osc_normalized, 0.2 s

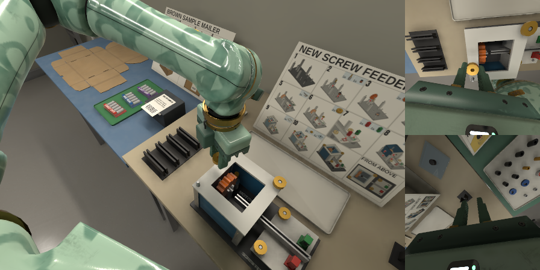R 376 -459 1060, 0 0 -100, -78 -62 0, 22. L 367 93 1024, 1 0 -100, -63 -78 -1, 25. Base. Camera 132 30 1383, 59 26 -76, 39 -92 0

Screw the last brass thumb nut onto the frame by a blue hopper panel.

[0.000, 0.000, 0.000, 0.000, 0.000, 0.000, 0.60, -0.205, 0.108, -0.014, 0.001, -0.003, 0.321, 0.98, 0.000, 0.000, 0.000]
